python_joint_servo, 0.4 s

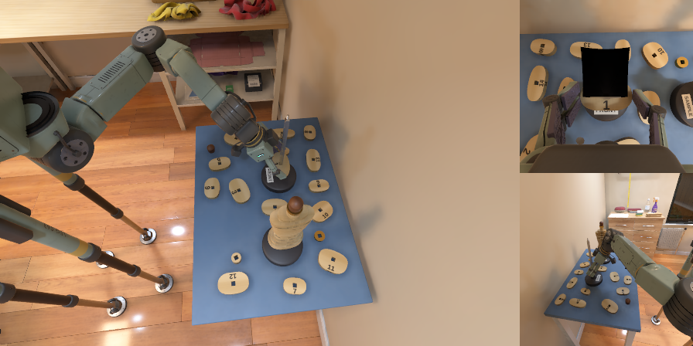R joints -36 96 83 119 109 77 118, 726 -223 879, 48 -21 -85, -41 -91 0, 85. Torso joints 605. Base. Camera 465 -552 1518, 26 44 -86, 87 -49 1
arm.servo_j([-0.631, 1.678, 1.454, 2.083, 1.899, 1.346, 2.060])
arm.gripper.move(0.085)
torso.move(0.605)
base.move(0.000, 0.000, 0.000)

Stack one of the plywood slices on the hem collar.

arm.servo_j([-0.634, 1.677, 1.455, 2.084, 1.899, 1.341, 2.070])
arm.gripper.move(0.099)
